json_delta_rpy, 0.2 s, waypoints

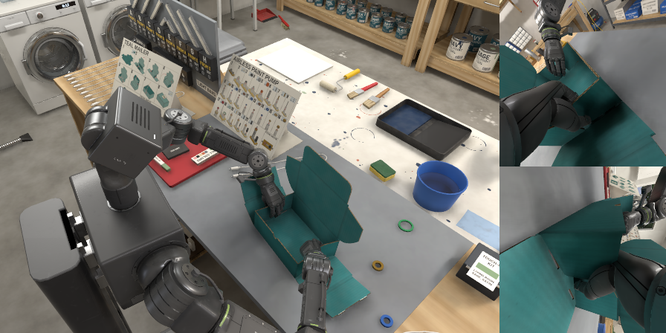R 543 -103 21, 63 1 -78, -1 100 0, 0, tips 13 33 103, 17 43 106, 3 42 104, -10 40 102, -23 39 92. L 504 116 34, 0 0 -100, -4 100 0, 4, tips 11 -33 104, 17 -48 105, 3 -50 106, -10 -44 102, -23 -46 92. Base. Camera 9 -597 1089, 36 63 -69, 86 -51 0

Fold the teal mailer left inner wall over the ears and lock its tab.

{"right": {"position": {"x": -0.6, "y": 0.6, "z": -10.7}, "rotation": {"roll": 0.0, "pitch": -2.1, "yaw": -0.2}, "thumb": {"thumb_x": 5.1, "thumb_y": 30.8, "thumb_z": -18.5}, "index": {"index_x": -1.7, "index_y": -20.9, "index_z": -11.4}, "middle": {"middle_x": 1.1, "middle_y": -6.5, "middle_z": -4.2}, "ring": {"ring_x": 0.7, "ring_y": -3.5, "ring_z": -1.7}, "little": {"little_x": 0.9, "little_y": -0.9, "little_z": -0.4}}, "left": {"position": {"x": 3.6, "y": 1.5, "z": 54.6}, "rotation": {"roll": -1.8, "pitch": 0.0, "yaw": 2.3}, "grip": 0.35, "thumb": {"thumb_x": 1.1, "thumb_y": 15.2, "thumb_z": 0.0}, "index": {"index_x": 0.0, "index_y": -14.3, "index_z": 0.0}, "middle": {"middle_x": 0.0, "middle_y": -12.2, "middle_z": -1.0}, "ring": {"ring_x": 0.0, "ring_y": -14.8, "ring_z": 0.0}, "little": {"little_x": -0.5, "little_y": -14.6, "little_z": 0.0}}, "base": {"forward": -0.1, "left": 0.0, "turn_left": 0.0}}
